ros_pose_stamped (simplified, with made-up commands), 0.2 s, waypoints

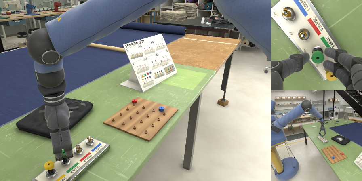R 779 -439 937, -1 0 -100, -64 77 0, 30, tips 0 -27 177, 15 25 178, -15 25 178. Base. Camera 358 16 1422, 31 -85 -43, -94 -35 0
pose: {position: {x: 0.7795, y: -0.4395, z: 0.9366}, orientation: {x: 0.341, y: -0.940, z: 0.000, w: 0.003}}
gripper: {position: 0.0296}
thumb: {thumb_x: 0.0000, thumb_y: -0.0267, thumb_z: 0.1766}
index: {index_x: 0.0152, index_y: 0.0254, index_z: 0.1782}
middle: {middle_x: -0.0152, middle_y: 0.0255, middle_z: 0.1778}
base: {forward: 0.0000, left: 0.0000, turn_left: 0.000}

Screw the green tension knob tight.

pose: {position: {x: 0.7807, y: -0.4383, z: 0.9369}, orientation: {x: 0.536, y: -0.844, z: 0.000, w: 0.003}}
thumb: {thumb_x: 0.0000, thumb_y: -0.0268, thumb_z: 0.1766}
middle: {middle_x: -0.0152, middle_y: 0.0256, middle_z: 0.1777}
base: {forward: 0.0000, left: 0.0001, turn_left: 0.000}
